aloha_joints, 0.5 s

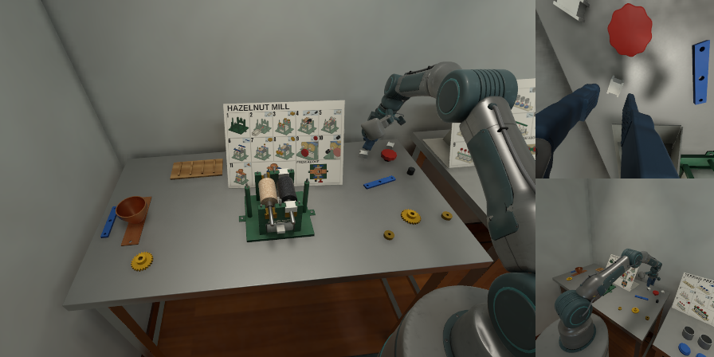R joints 8 63 54 13 61 -82, 774 -60 68, 7 19 -98, -92 39 1, 40. Torso joints 192. Base. Camera -75 416 713, 74 -7 -67, -11 -99 -2
[0.147, 1.094, 0.947, 0.230, 1.069, -1.428, 0.44, 0.192, 0.000, 0.000, 0.000]

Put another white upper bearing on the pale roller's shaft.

[0.144, 1.110, 0.930, 0.239, 1.056, -1.421, 0.44, 0.192, 0.000, 0.000, 0.000]
